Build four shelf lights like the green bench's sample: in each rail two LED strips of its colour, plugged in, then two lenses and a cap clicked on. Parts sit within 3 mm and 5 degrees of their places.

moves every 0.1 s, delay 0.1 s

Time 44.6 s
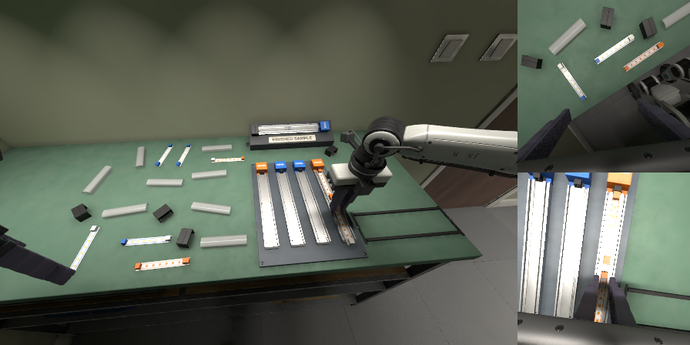C547 R563617322499600504600500509018e621533275 L405589273500600500594500467128e368530208 E500546

R500500496498500500500
hold
R501500500500500500481
hold
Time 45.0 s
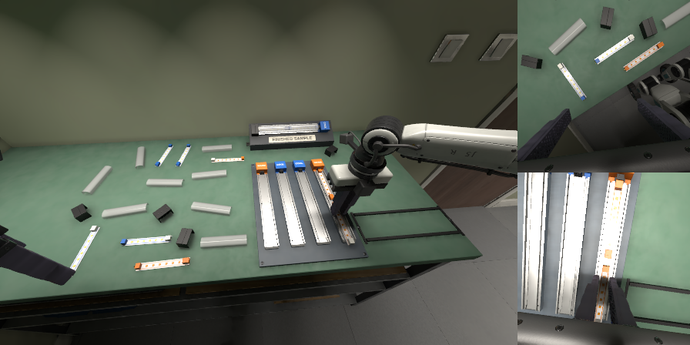C547 R563618320500600500600500509018e621534275 L405589273500600500594500467128e368530209 E500546

hold
hold
hold
hold
R500500501
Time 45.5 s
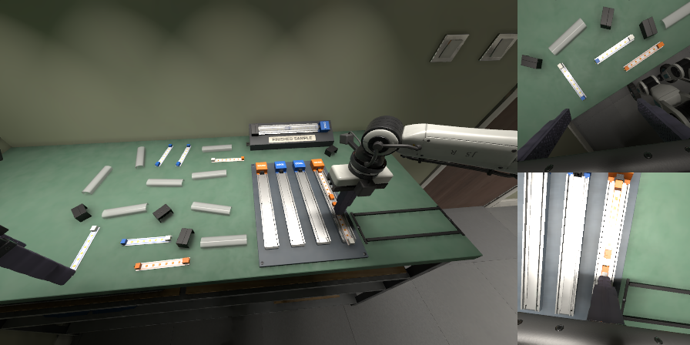C547 R563618320500600500600500510000e621534275 L405589273500600500594500467128e368530209 E500546

R500500503
R499500505
R499500509
R499500513
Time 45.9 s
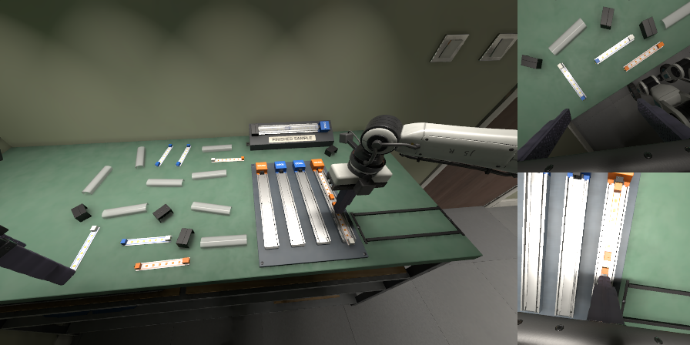C547 R563618322500600500600500510000e620534276 L405589273500600500594500467128e368530209 E500546

R499500515
R499500515502500500500
R499500516503500500500
R498499522505500500500
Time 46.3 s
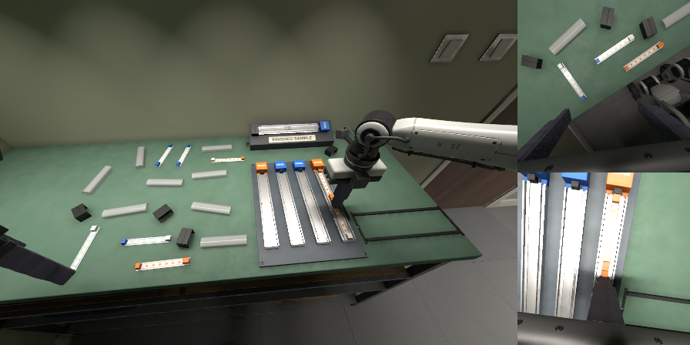C547 R563618326500600499600500510000e618534278 L405589274500600500594500467128e368530209 E500546

R498499525507500501500e495495504
R497499526e498497502
R497499527e498501502
Re499500501 L500501503
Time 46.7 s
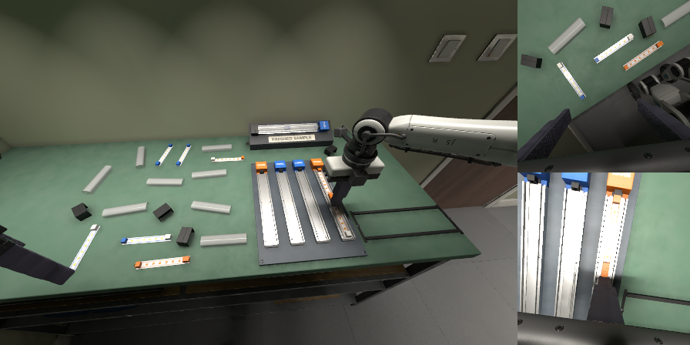C546 R563618328501600499599499510000e616534281 L405588274500600500594500467128e368531210 E500546

hold
hold
R498499513506501501500
R499498502504501501500
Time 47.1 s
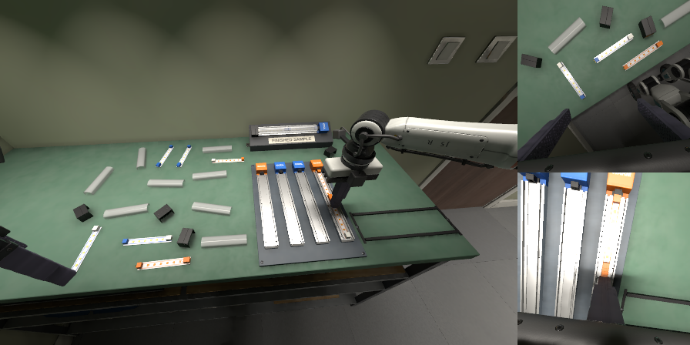C546 R563619328501600497599499510000e616535281 L404589274500600500594500467128e368531210 E500546

R500492498503500501500 L500501503
R503484496
R512477485
R520474473501500500538 L500500500
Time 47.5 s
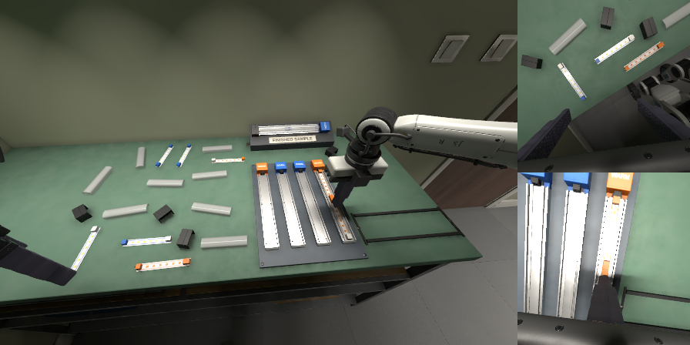C547 R563615325500600499600500509000e619533277 L405589273500600500594500467128e368530208 E500546

R527475465
R531478460
R533481457
R534482456
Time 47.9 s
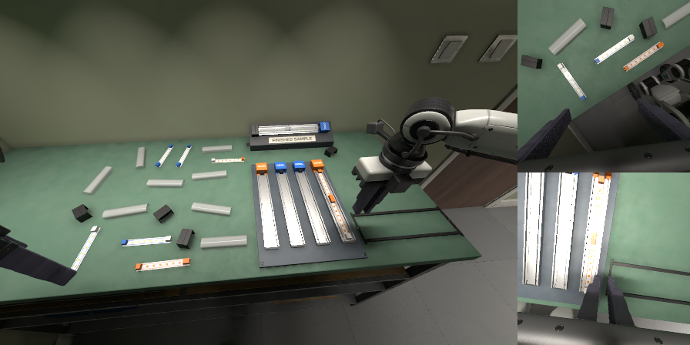C547 R574605312500600501600500509025e631530262 L405589273500600500594500467128e368530208 E500546

R534483456
R534483456
R534483455
R534484456e507516440
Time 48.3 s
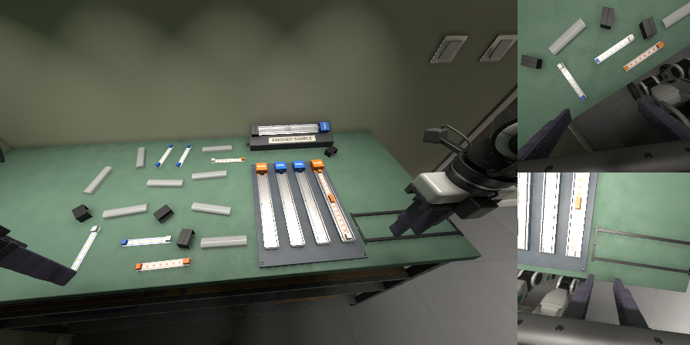C547 R589597293500600501600500509038e641532238 L405589273500600500594500467128e368530208 E500546

R529486463e501517450
R523489470e498515463
R516492480e498510476
R509496488
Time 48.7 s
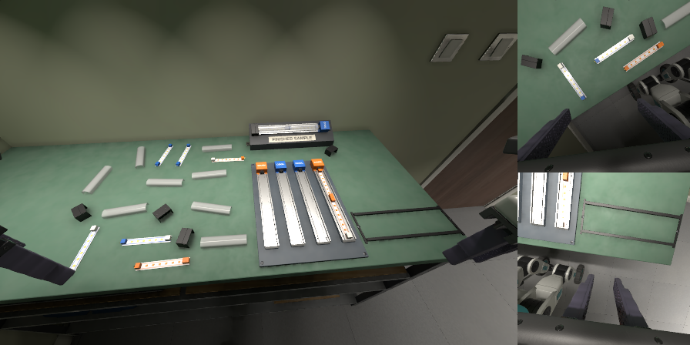C547 R602589277500600501600500509038e643538215 L404588273500600500594500467128e368530208 E500546

R504498494499500500500
hold
hold
hold
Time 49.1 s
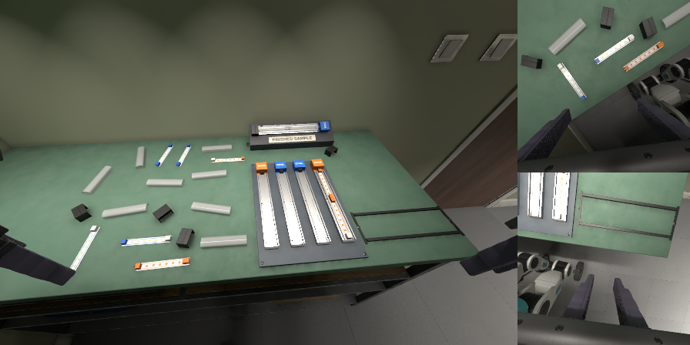C547 R605588273500600500600500509038e642540211 L405589273500600500594500467128e368530208 E500546

hold
L503501500500500499500
L509501500500499496500
L516502501500498493500
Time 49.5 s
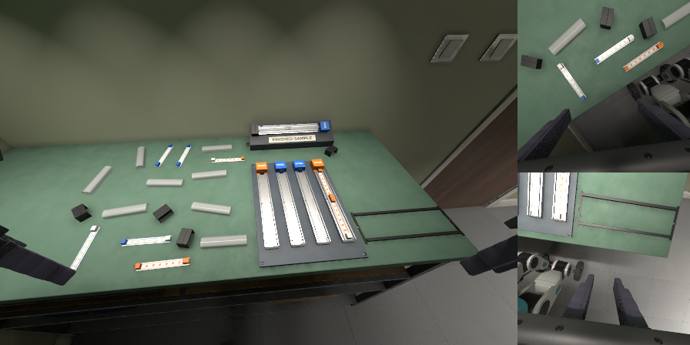C547 R605588273500600500600500509038e642540211 L405589273501600500594499467128e368530208 E500546

L522502501499497491500
L529501501499497488500
L535500501499495485500
L540497500498494482500
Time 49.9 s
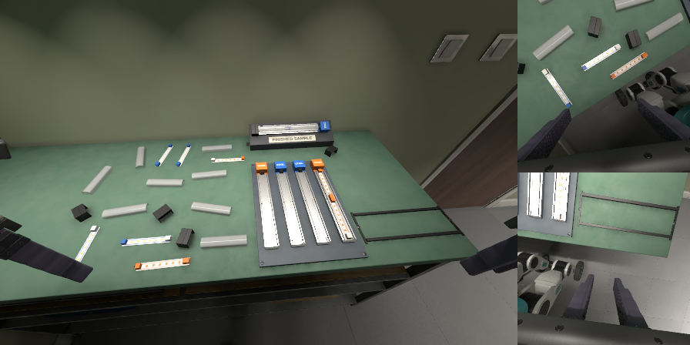C547 R605588273500600500600500509038e642540211 L414589274514599499594486470128e368531209 E500546

L545493501497492480500
L549489503496490478500
L552484504495488475500
L553477506493485473500
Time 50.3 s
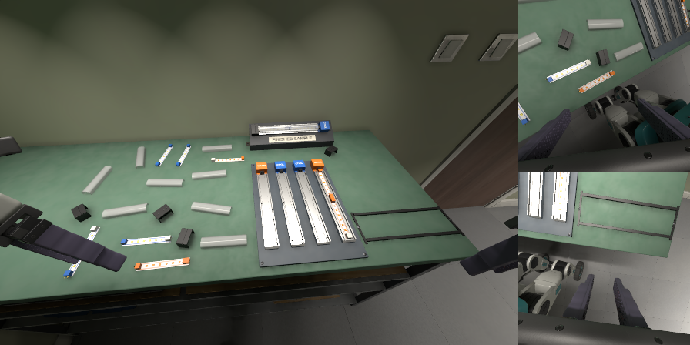C547 R605588273500600500600500509038e642540211 L434587275542591499589458483128e368531211 E500546

L552470509491483472500
L549464514488481470500
L544459520485478469500
L536456526482476469500
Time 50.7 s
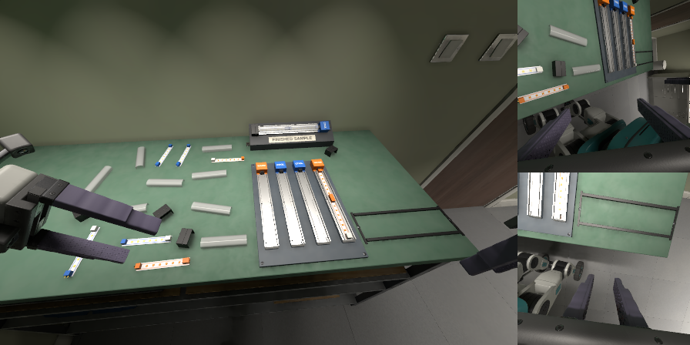C547 R605588273500600500600500509038e642540211 L456574279576565503565425511128e367531212 E500546

L527455534480474468500
L516457542476471468500
L504463548473470468500
L492473553470469469500
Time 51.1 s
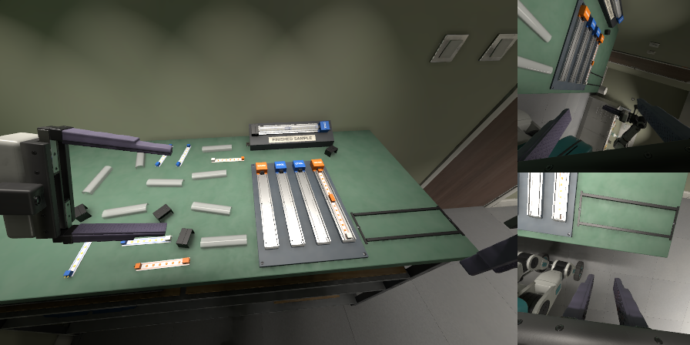C547 R605588273500600500600500509038e642540211 L469555293593528523512416553128e367532213 E500546

L480486557466468470500
L470501557464467471500
L462517554461467472500
L458532548458467473500
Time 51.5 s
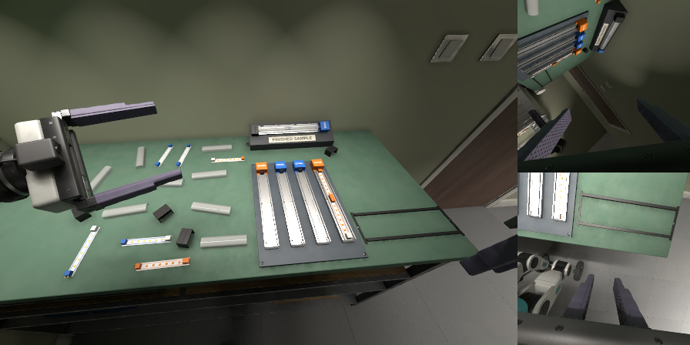C547 R605588273500600500600500509038e642540211 L461549317581508558449459576128e367533214 E500546

L458540539458467473500
L463541528459468474500
L471536518462470475500
L480531509464472476500
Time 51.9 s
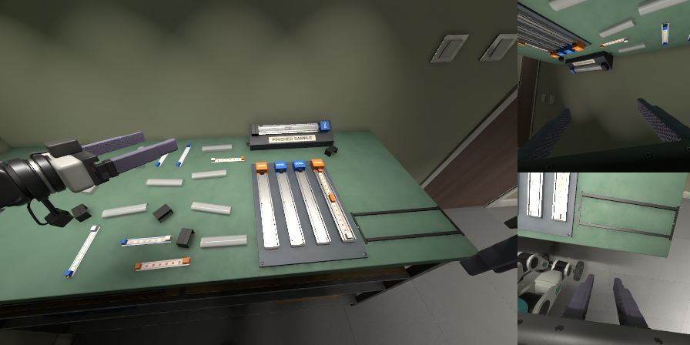C547 R605588273500600500600500509038e642540211 L444564334552525582416530545128e367533218 E500546

L485525502467472477500
L490526493468473479500
L493525486470475481500
L495525479471476483500
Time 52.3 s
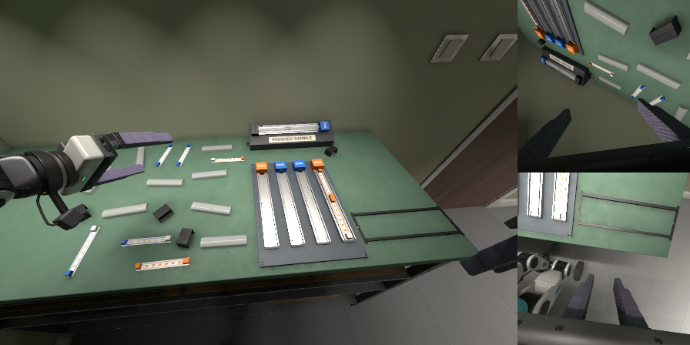C547 R605588273500600500600500509038e642540211 L437577335532553579428568484128e367536224 E500546

L497523473471476486500
L499520468472477489500
L500518464473479491500
L499514462475481494500
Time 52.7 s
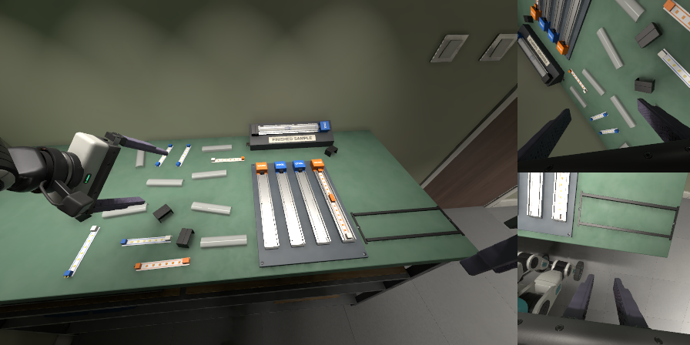C547 R605588273500600500600500509038e642540211 L436587324521577560459563433128e368538231 E500546

L499511461477482497500
L499507462479483498500
L497504463481485500500
L496502465482487502500
